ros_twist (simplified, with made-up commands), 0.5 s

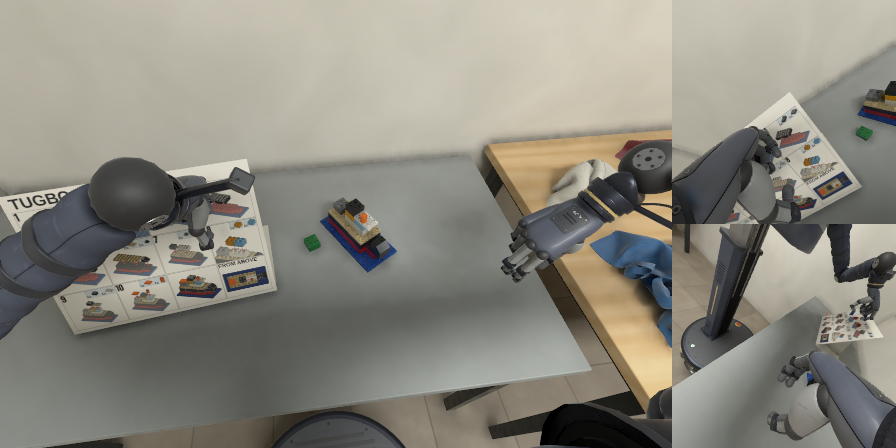R 354 -387 172, 0 0 -100, -20 98 0, 43, tips 15 18 125, 24 75 125, 6 76 126, -10 40 66, -21 39 59. L 471 158 237, 0 -1 -100, -99 -13 0, 26, tips 16 -19 106, 16 -75 108, 6 -43 74, -10 -40 66, -21 -39 60. Base. Camera 124 -10 665, 60 -8 -79, -13 -99 0

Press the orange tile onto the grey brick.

right_twist: {linear: {x: 0.000, y: 0.000, z: 0.000}, angular: {x: 0.00, y: 0.00, z: 0.00}}
right_gripper: {position: 0.043}
right_thumb: {thumb_x: 0.000, thumb_y: 0.000, thumb_z: 0.000}
right_index: {index_x: 0.000, index_y: 0.000, index_z: 0.000}
right_middle: {middle_x: 0.000, middle_y: 0.000, middle_z: 0.000}
right_ring: {ring_x: 0.000, ring_y: 0.000, ring_z: 0.000}
right_little: {little_x: 0.000, little_y: 0.000, little_z: 0.000}
left_twist: {linear: {x: -0.067, y: 0.232, z: 0.012}, angular: {x: 0.00, y: 0.00, z: 0.33}}
left_gripper: {position: 0.026}
left_thumb: {thumb_x: 0.000, thumb_y: 0.000, thumb_z: 0.000}
left_index: {index_x: 0.000, index_y: 0.000, index_z: 0.000}
left_middle: {middle_x: 0.000, middle_y: 0.000, middle_z: 0.000}
left_ring: {ring_x: 0.000, ring_y: 0.000, ring_z: 0.000}
left_little: {little_x: 0.000, little_y: 0.000, little_z: 0.000}
cmd_vel: {linear: {x: 0.000, y: 0.000}, angular: {z: 0.000}}
